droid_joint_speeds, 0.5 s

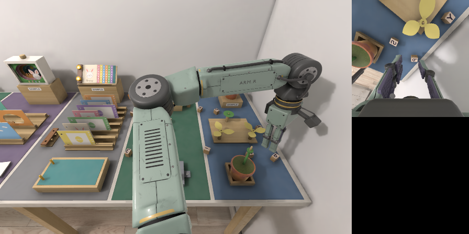R joints -24 103 79 102 -109 -91 -124, 638 -269 92, -6 -13 -99, 68 -73 6, 40. Torso joints 597. Base. Camera 240 11 513, 75 10 -66, 13 -99 0

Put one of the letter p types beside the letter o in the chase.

[0.11, -0.08, 0.07, -0.02, 0.08, 0.06, 0.04, 0.67, 0.000, 0.000, 0.000, 0.000]
